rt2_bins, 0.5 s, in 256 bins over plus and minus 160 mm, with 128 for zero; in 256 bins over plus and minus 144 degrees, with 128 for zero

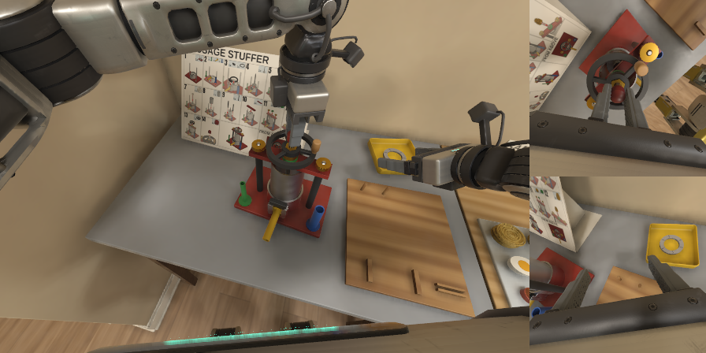R 401 -332 177, 73 17 -66, 24 -97 0, 89. L 413 -80 249, 1 0 -100, -99 -10 -1, 21. Base. Head -4 54. Camera 112 -5 528, 59 -4 -80, -7 -100 0

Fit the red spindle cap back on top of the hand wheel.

0 128 128 128 128 128 128 48 128 128 134 128 128 128 153 128 128 128 128 128
